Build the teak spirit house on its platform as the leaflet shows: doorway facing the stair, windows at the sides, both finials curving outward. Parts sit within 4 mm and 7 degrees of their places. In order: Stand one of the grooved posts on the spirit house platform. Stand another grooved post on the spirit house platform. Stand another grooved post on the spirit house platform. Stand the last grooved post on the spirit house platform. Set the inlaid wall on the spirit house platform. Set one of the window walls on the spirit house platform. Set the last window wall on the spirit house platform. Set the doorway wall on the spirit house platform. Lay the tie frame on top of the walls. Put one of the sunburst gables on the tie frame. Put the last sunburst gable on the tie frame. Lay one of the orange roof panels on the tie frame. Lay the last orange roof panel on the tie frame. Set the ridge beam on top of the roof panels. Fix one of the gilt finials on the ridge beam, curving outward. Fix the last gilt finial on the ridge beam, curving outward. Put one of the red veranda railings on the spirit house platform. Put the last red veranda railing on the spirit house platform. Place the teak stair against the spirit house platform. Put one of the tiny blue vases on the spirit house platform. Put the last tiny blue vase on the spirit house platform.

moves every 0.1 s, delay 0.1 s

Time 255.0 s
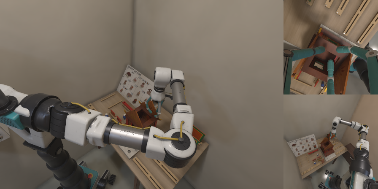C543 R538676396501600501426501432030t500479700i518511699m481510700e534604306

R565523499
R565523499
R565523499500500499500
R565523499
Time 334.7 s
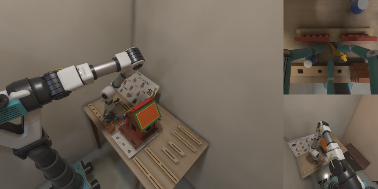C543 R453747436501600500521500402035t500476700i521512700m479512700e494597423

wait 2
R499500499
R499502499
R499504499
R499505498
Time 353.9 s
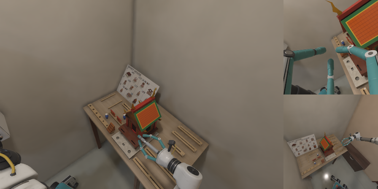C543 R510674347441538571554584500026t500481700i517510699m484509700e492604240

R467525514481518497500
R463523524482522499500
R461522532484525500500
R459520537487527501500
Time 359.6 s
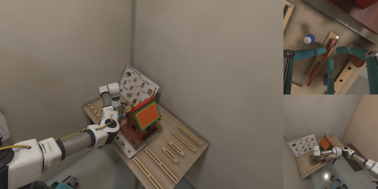C543 R469737432506600493426500433026t500481700i517510699m484509700e469649346

R499506500
R500512501
R500517501
R500517501
R499511500
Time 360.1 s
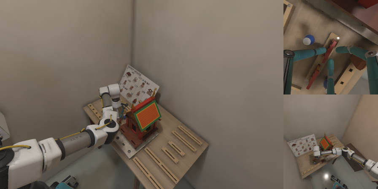C543 R469741433506600493426500433026t500481700i517510699m484509700e467650347

hold
R499500499
hold
hold
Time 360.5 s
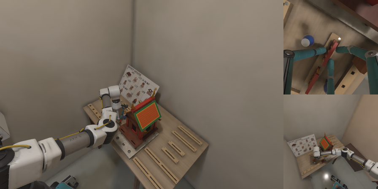C543 R469743433506600493426500433026t500481700i517510699m484509700e466651347

Rt500505500i496497500m505497500
hold
Rt500505500i496498500m505497500
Rt500505500i496498500m505497500
Rt500505500i496498500m505497500
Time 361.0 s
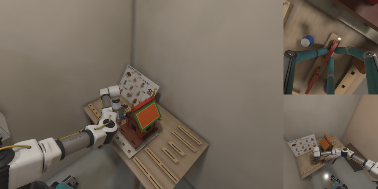C543 R469743433506600493426500433015t500486700i513507699m489506700e466651347

Rt500505500i496498500m505497500
Rt500501500i496497500m505497500
Ri496497500m506496499
Ri495497500
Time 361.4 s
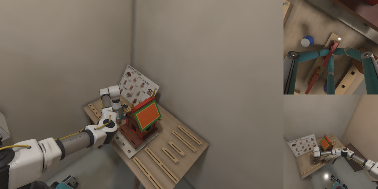C543 R469743433506600493426500433007t500489700i509506700m494504701e466651347

Ri495497499
Rt500503499i498499499m502499499
Rt500507498i494496497m507496497
Rt500510497i491494496m511494496
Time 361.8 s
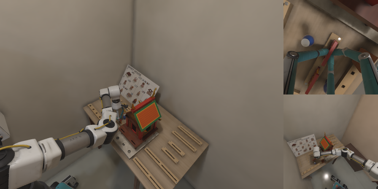C543 R469743433506600493426500433003t500489700i506504700m496503700e466651347

Rt500509497
R499494499m508494496
R499487499
R498476499m509494495e509489499
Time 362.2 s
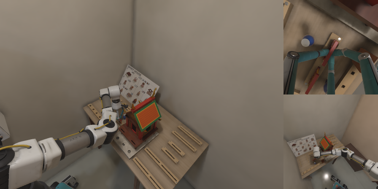C543 R469743433506600493426500433000t500490700i505504699m497502700e467651347

R496467499501502500500
R492458491501510499500m508494496
R487452479503521499500
R482454464505534498500m509494496
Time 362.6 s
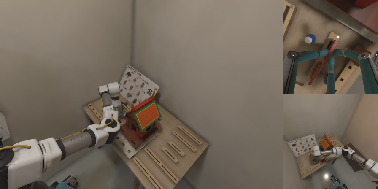C543 R468732431506600494422501437000t500490700i505503699m497502699e473647343

R478463450506544498500
R475475440507552499500
R474485435507556500500
R477492434508559500500
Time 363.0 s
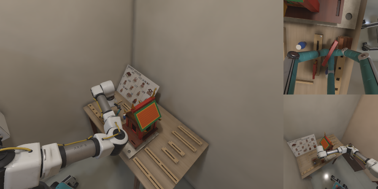C543 R459720413507600500401507491000t500490700i505503699m497502699e482651326

R482495436508560501500
R491497442508561502500e514515443
R501497447508561503500
R512497454508561504500
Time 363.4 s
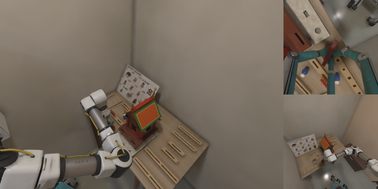C543 R455719396507600505413504550000t500490700i505503699m497502699e486657307

R522497460509561505500
R534497467509561505500
R545497473509560506500
R555496479509560507500
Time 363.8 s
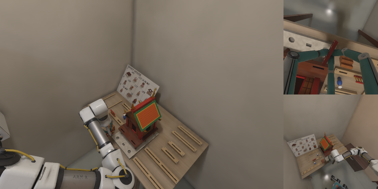C543 R465718382508599512474491596000t500490700i505503699m497502699e489657288

R562496483509559508500
R566497486509559508500
R567497488509558508500
R560500490508551508500
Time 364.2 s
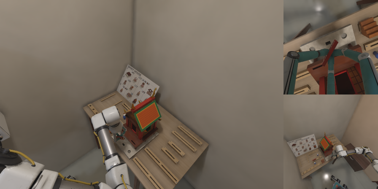C543 R484717377508598516534482592000t500490700i505503699m498502699e491652274

R546505492507539506500
R528507495505525504500
R513505497
hold
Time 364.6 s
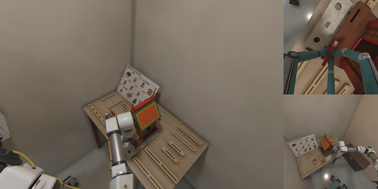C543 R499719374508598520570480568000t500490700i505503699m497502699e491651268

hold
hold
R500502500501501501500
R502504501501502503500
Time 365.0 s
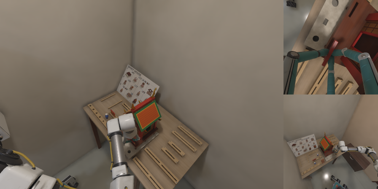C543 R500720374509597520572480566000t500490700i505503699m497502699e491651268

R502504501
hold
hold
hold
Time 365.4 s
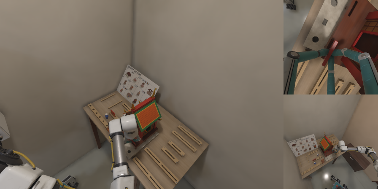C543 R500721375506598521574481565000t500490700i505503699m497502699e491651268

R499500500501500501500
R499502500
R500503500501499501500
R500503500
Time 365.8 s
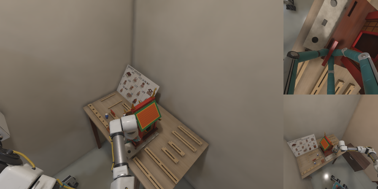C543 R500722375506597522574481565000t500490700i505503699m497502699e491651268

R502502502
R503501504
R504500505
R504499505
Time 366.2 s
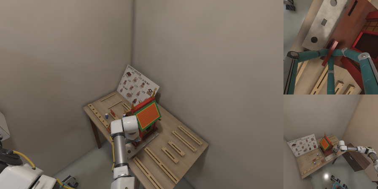C543 R501723376505597522573481565000t500490700i505503699m498502699e491652268

R503501504
R501503503
R500505501
R498506499
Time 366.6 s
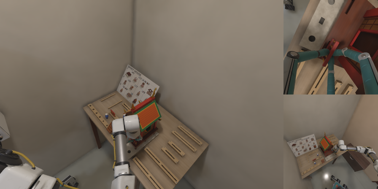C543 R503723377505597522573481565001t500490699i505504700m497502699e491652270

R498505499
hold
hold
hold
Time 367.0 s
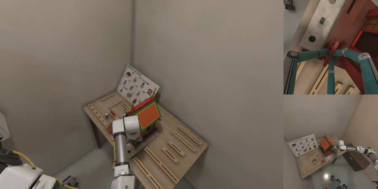C543 R503725377505597522573482565000t500490699i505504700m498503699e490653269

hold
R499501500
R499503500
R498504500
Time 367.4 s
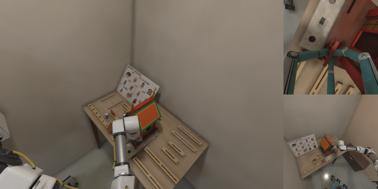C543 R503725377505597522573481565001t500490699i506504700m497502699e490653269

hold
hold
Rt500506498i494496497m507496497
Rt500502499i498499499m502498499
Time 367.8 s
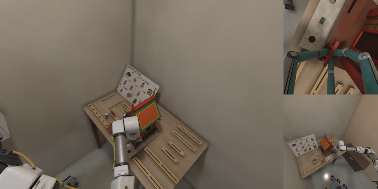C543 R503726377505597522573481565001t500490699i506504700m497503699e490653269

Rt500499500i501500500m499500500
Rt500498500i502500500m498500500
Rt500498500i502501500m498501500
Rt500498500i503501500m497501500
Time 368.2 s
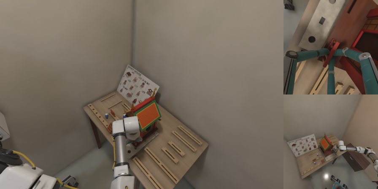C543 R503726377505597522573481565005t500488699i507505700m496504700e490653269

Rt500495500i506503500m494503500
Rt500492500i508504500m489505500
Rt500495500
Rt500499500
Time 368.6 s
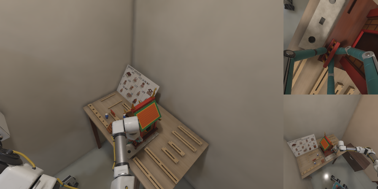C543 R502726377505597522573481565023t500480699i515509700m485509700e490653269

R499497500
R499493500
R499488500
R499485499
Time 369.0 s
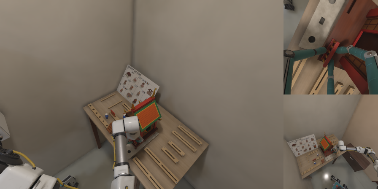C543 R503725377505597522573481565024t500482699i516509700m484509700e490653269

R499485499
R499489499
hold
hold
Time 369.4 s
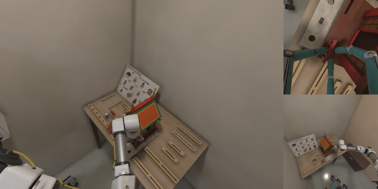C543 R503721377505597522573481565024t500482699i516509700m484509700e491651269

R498498500
hold
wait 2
R491492504t500499500i501500500m499501500
R481486509499500500500
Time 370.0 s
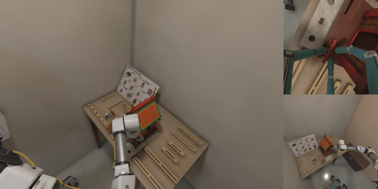C543 R502721377505597522573481565024t500482699i516509700m484509700e491652270

R465487518498500501500
R452493525496500501500
R444501530496500501500
R442505532496500500500
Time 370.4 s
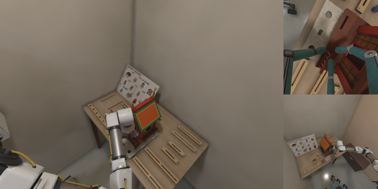C543 R489718385504598519574484566026t500481699i516509700m483510700e489658280

R442508534495500500500
R444509537495500501500e478522553
R449511542495500501500
R454511547496500501500
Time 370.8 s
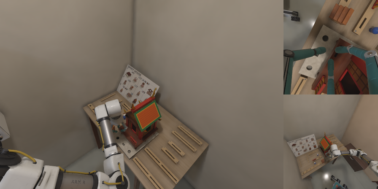C543 R471722397503599514574489566026t500481699i516509700m483510700e482667298

R460512551496500500500
R465511555496500500500
R473511559495500500500
R479511562496500501500
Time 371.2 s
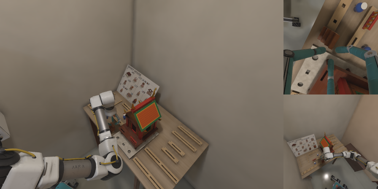C543 R459727418502600507574494567026t500481699i516509700m483510700e471669320

R484511564496499501500
R487511564497499501500
R490511564497500500500
R491512560497500500500
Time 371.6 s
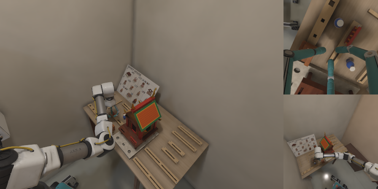C543 R456731439500600502574499567026t500481699i516509700m483510700e459663343

R493514547
R495515531499500499500
R498512515
hold
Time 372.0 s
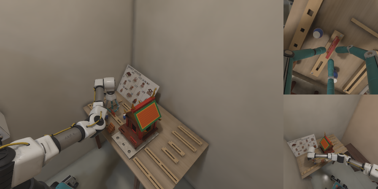C543 R455736450500600499574501567026t500481699i516509700m483510700e447655358

hold
R499499499501500500500
hold
hold
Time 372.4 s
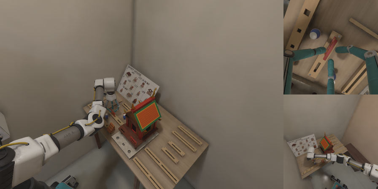C543 R455737450500600500574500568026t500481699i516509700m483510700e447655358

R499506500
R499513500
R498517500
R498516499
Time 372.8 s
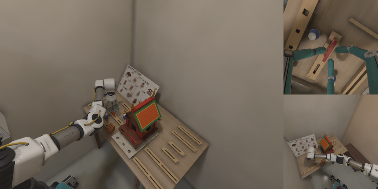C543 R455741450500600500574500567026t500481699i516509700m483510700e445655359

R498511499
hold
hold
hold
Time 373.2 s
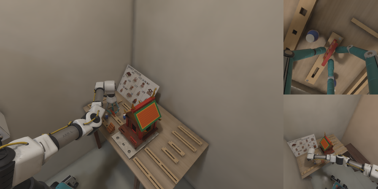C543 R455743450500600500574500568026t500481699i516509700m483510700e443656360

hold
Rt500505500i495497500m505497500
hold
Rt500505500
Rt500505500i495497500m505497500
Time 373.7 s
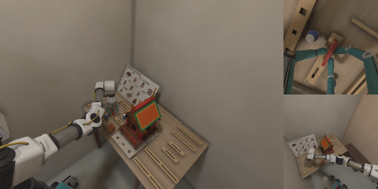C543 R455743450500600500574500567015t500486699i512507700m488507700e443656360

Rt500505500i495497500m505497500
Rt500505500i495497500
Rt500501500i495497500m505497500
Ri495497500m505497500
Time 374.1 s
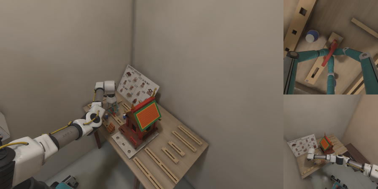C543 R455743450500600500574500567005t500489700i506504700m493505700e443656360

Ri495497499m505496499
Rt500505499i496497498m504497498
Rt500509497i491495495m508495495
hold
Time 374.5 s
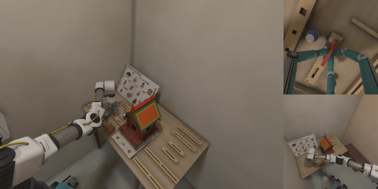C543 R455743450500600500574500567002t500490700i504503700m495503700e443656360

R499494499t500509497i491494496m509494496
R499486499i493494497
R498477496e513497496
R497470492i492495496e520500490
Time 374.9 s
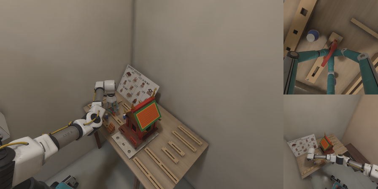C543 R455740450500600500574500567000t500490699i503503699m496504699e445656359

R495465481501500499500e529508480
R492460468501500498500
R489458455502500497500
R488459446503500497500
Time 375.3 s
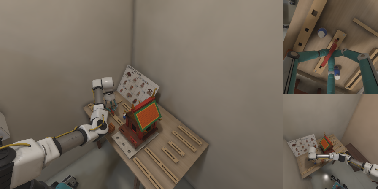C543 R453728442502600502574497567000t500491699i503503699m496504699e456660349

R489462441503500497500
R494465439503500497500e538509453
R504470440503500497500i492495497e549492453
R517478440502500496500e554482450
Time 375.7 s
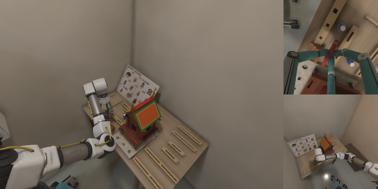C543 R451716423506600507573490567000t500491699i503503699m496504699e468665332

R531488444502500496500e549483447
R542497452502500497500e540487445
R551504460503500497500e532489446
R555508466503500497500e528488447
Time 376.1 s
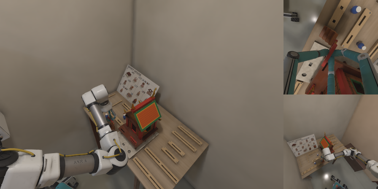C543 R463714406511599511573485567000t500491699i504503699m496504699e482660313

R549512472502500497500
R537515480502500497500
R522513488
R510508494
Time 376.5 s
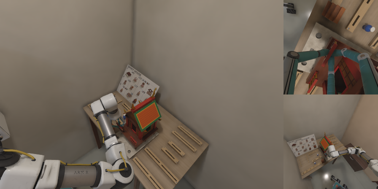C543 R478718398514598513572481566000t500491699i504503699m496504699e487658300

hold
hold
R499499499
hold
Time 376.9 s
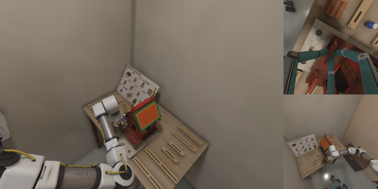C543 R479719398514598513572480566000t500491699i503503699m496504699e488658300

hold
R498500501498502498500
R498501502496504497500
R498504503496504496500
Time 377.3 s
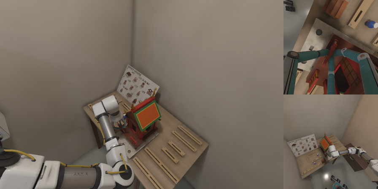C543 R479720398516598511573481565000t500491699i503503699m496504699e487658301

R498506502496504497500
hold
R498501500499501499500
hold
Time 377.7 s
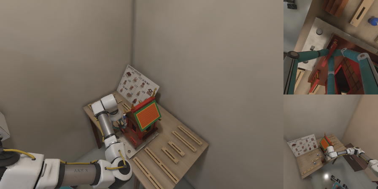C543 R479722398518598507575481564000t500491699i503503699m496504699e485659304

hold
R499501500500500499500
R500503500
R500505501
